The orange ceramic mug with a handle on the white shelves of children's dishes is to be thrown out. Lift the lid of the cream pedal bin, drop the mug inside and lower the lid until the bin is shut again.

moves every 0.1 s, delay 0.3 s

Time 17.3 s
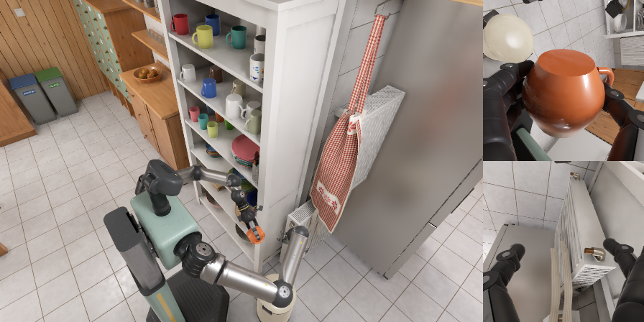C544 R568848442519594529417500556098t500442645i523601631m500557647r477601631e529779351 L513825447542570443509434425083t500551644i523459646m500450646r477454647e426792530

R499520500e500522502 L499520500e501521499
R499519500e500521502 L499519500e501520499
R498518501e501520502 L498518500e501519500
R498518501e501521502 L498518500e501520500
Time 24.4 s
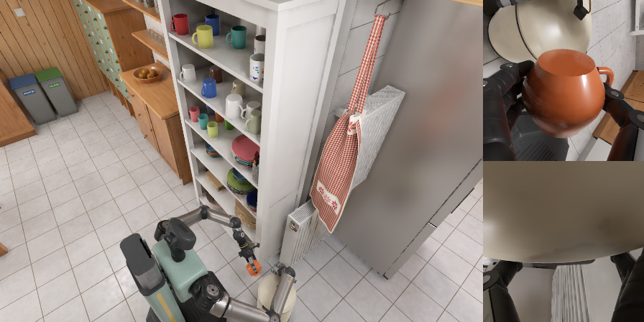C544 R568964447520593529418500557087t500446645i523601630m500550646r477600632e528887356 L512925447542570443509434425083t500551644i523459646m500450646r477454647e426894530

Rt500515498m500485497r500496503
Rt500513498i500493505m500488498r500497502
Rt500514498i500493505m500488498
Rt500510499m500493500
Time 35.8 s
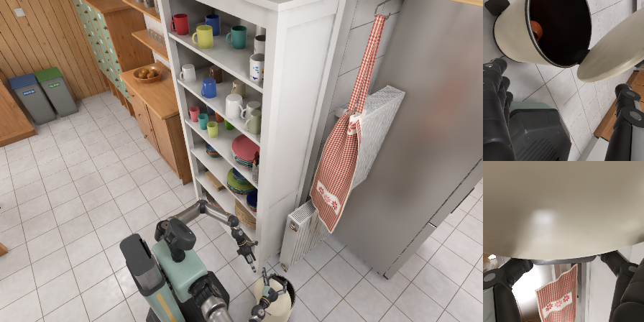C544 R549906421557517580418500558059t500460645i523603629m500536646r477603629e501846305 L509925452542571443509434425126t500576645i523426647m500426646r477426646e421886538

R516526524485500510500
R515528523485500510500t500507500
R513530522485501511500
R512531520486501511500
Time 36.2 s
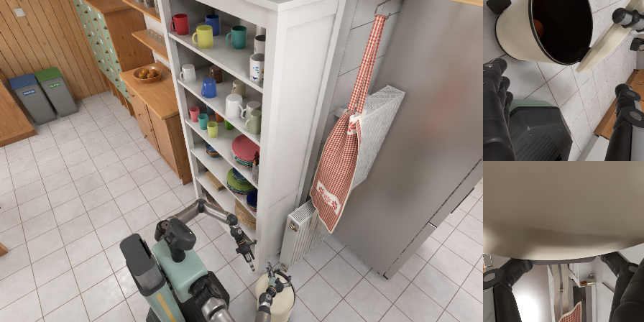C544 R556915430553539576418500557058t500460645i523603629m500536646r477603629e505853308 L508925453542571443509434425126t500576645i523426647m500426646r477426646e420886538

R511533518486501511500
R509534516485501510500
R507536514485500510500e522527545
R506537512485500511500e520522545
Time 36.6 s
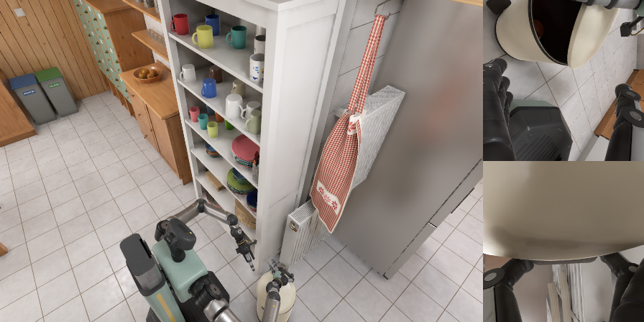C544 R563930440544563564418500557056t500462645i523603629m500536646r477603629e516873322 L508925453542571443509434425126t500576645i523426647m500426646r477426646e421886538

R504537511485500511500e518520547
R502535508486501509500t500503499e514517543
R500530506488501508500
R499523504490500507500
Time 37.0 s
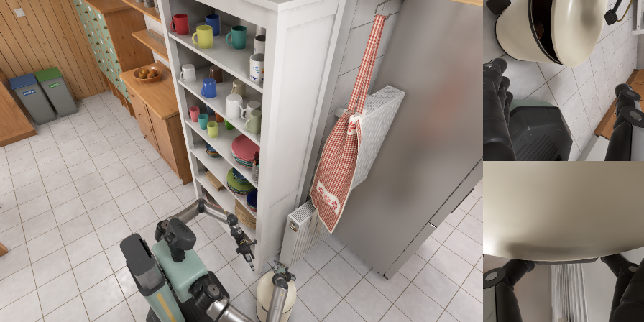C544 R567946445533581549418500557056t500463645i523603629m500536646r477603629e524883340 L508925453542571443509434425126t500576645i523426647m500426646r477426646e421886538

R498518502493500505500
R498511501495501503500t500503500
R497507501496501502500
R497504501
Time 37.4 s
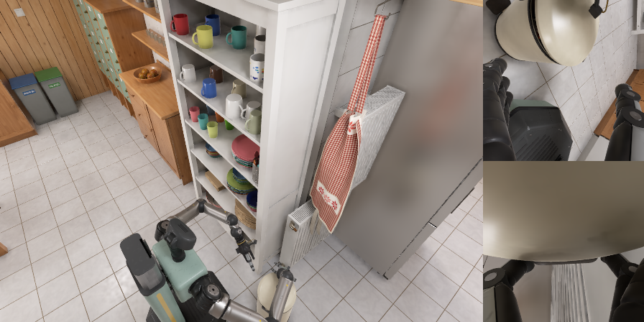C544 R568958447525590536418500557056t500462645i523603629m500536646r477603629e527886350 L508925453542571443509434425126t500576645i523426647m500426646r477426646e421886538

R498503501498500501500t500503500
R498502501
R498502501
R498502501498500501500
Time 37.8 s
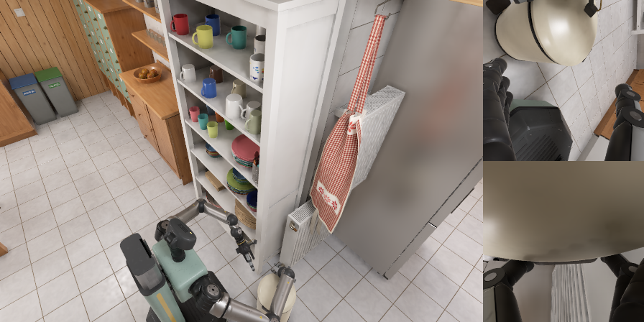C544 R568962447522592532418500557057t500462645i523603629m500536646r477603629e528888354 L508925453542571443509434425126t500576645i523426647m500426646r477426646e421886538

R498501501
R498501501
R498501501499501500500
R498502501
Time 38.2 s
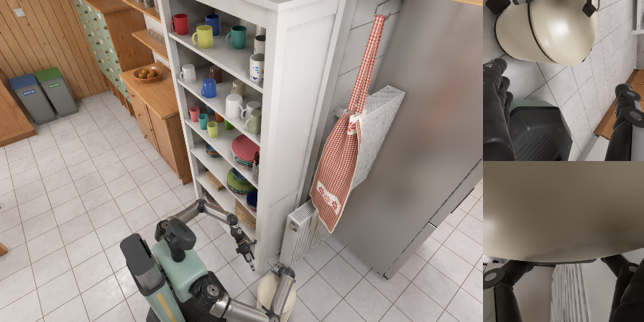C544 R568963447520593530417500557057t500461645i523603629m500536646r477603629e528888356 L508925453542571443509434425126t500576645i523426647m500426646r477426646e421886538

R498502501499500501500
hold
R498501501499500500500
hold
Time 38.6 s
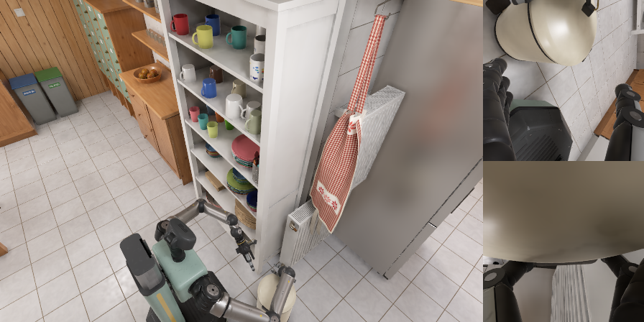C544 R568964447520593529418500557057t500462645i523603629m500536646r477603629e528888357 L508925453542571443509434425126t500576645i523426647m500426646r477426646e421886538

hold
R499499500500500500500
hold
hold
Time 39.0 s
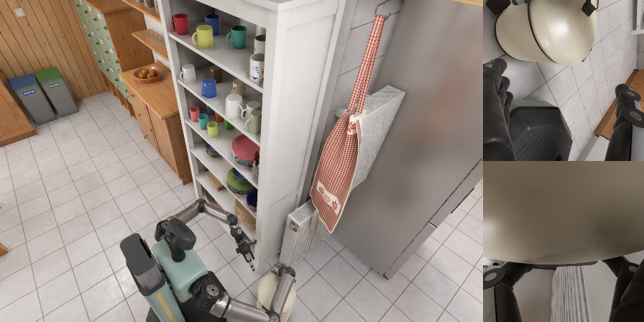C544 R568964447520594529418500557057t500462645i523603629m500536646r477603629e528888357 L508925453542571443509434425126t500576645i523426647m500426646r477426646e421886538

hold
R499499500
Ri500499500
Rt500502499
Ri500499500
Rt500500499m500502501
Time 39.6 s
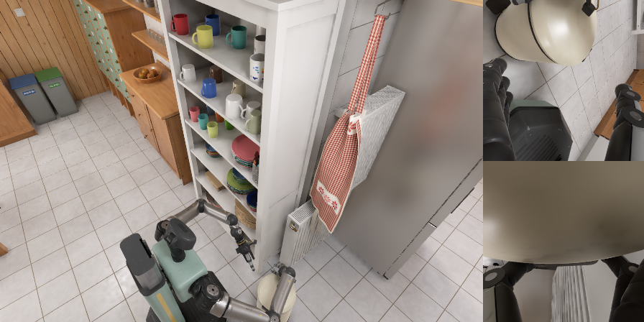C544 R568964447520594529418500557056t500462645i523603629m500536646r477603629e528888357 L508925453542571443509434425126t500576645i523426647m500426646r477426646e421886538

Rt500495500i500500501m500506500
Rt500490500i500501500m500509500
Rt500485501m500511500
Rt500484500i500499501m500512500
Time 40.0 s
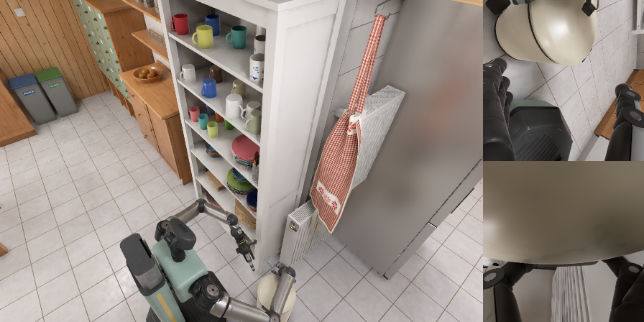C544 R568964447520594529418500557057t500462644i523602629m500537647r477603629e528888357 L508925453542571443509434425126t500576645i523426647m500426646r477426646e421886538

Rt500489500m500509500
Rt500495500i500498501
hold
Ri500498502
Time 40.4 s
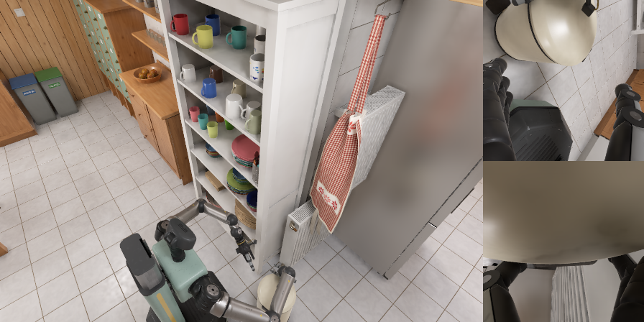C544 R568964447520594529418500557083t500448645i523604628m500549647r477603629e528888357 L508925453542571443509434425126t500576645i523426647m500426646r477426646e421886538

Ri500497503
R501499499t500499500i500497502m500501500
R502495497t500496500i500499501m500504500
R504489494t500492500i500500499m500508500
R509481489t500489500i500502497m500511500
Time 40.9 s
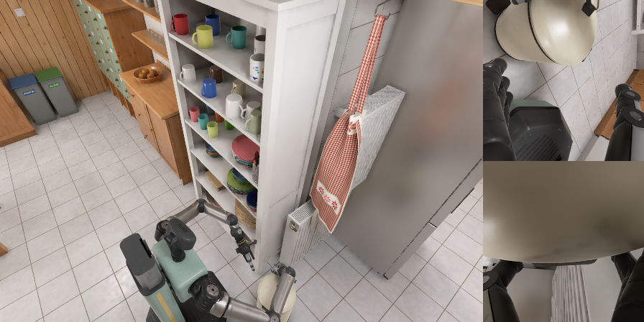C544 R568964447519594529418500557089t500445645i523602630m500553647r477603629e528888357 L508925453542571443509434425126t500576645i523426647m500426646r477426646e421886538

R514473484t500488500i500500499m500512500
R517468478t500488500i500502498m500512500
R517467475t500491501i500502498m500510500
R515470476m500507500
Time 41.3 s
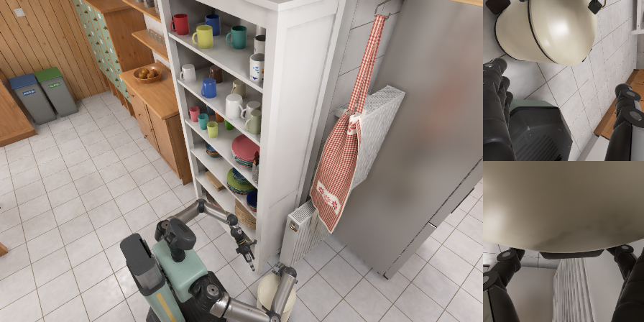C544 R571958443520594529418500557107t500438645i523600632m500563647r477603629e529884354 L508925453542571443509434425126t500576645i523426647m500426646r477426646e421886538

R513474478t500495500m500503500e502479488
R509481482i500502498e502482491
R505487488i500505496m500499500
R502495494
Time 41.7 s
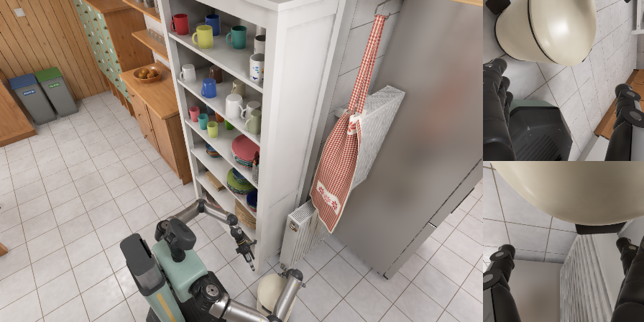C544 R578946433520594529418500557126t500427646i523598633m500575646r477603629e529876347 L508925453542571443509434425126t500576645i523426647m500426646r477426646e421886538

hold
R499499500
Ri500502498
hold
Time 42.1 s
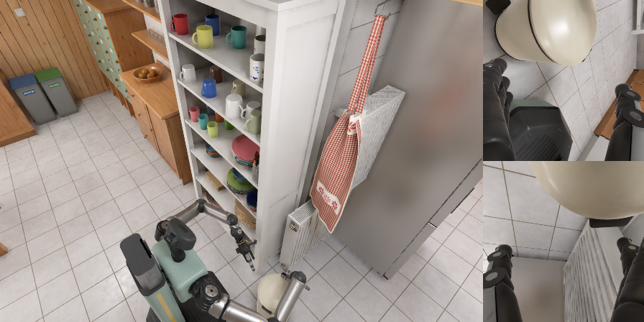C544 R581941428520594529418500557126t500424645i523599632m500574647r477603629e529874345 L508925453542571443509434425126t500576645i523426647m500426646r477426646e421886538

hold
Ri500503498
hold
Ri500502498
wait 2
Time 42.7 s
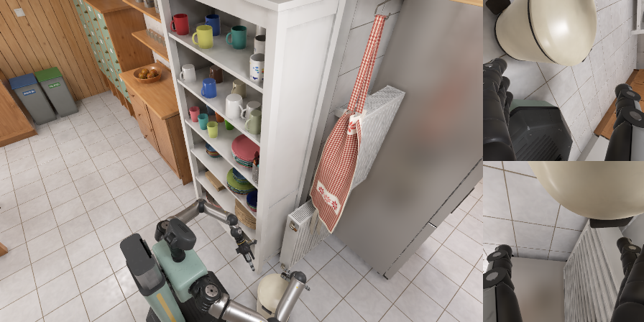C544 R581941428520594529418500557126t500424645i523601631m500574647r477603629e529874345 L508925453542571443509434425126t500576645i523426647m500426646r477426646e421886538

hold
hold
hold
hold
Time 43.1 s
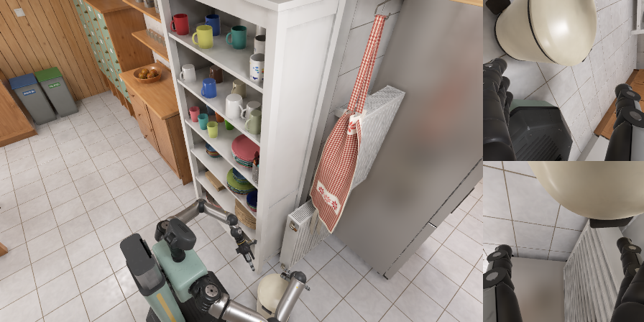C544 R581941428520594529418500557126t500424645i523603629m500574647r477603629e529874345 L508925453542571443509434425126t500576645i523426647m500426646r477426646e421886538

hold
hold
hold
hold
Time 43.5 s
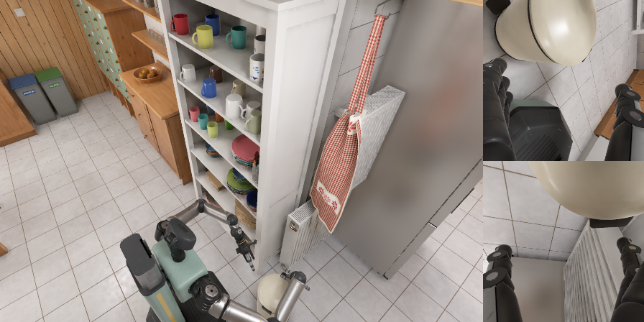C544 R581941428520594529418500557126t500424645i523603629m500574647r477603629e529874345 L508925453542571443509434425126t500576645i523426647m500426646r477426646e421886538

done
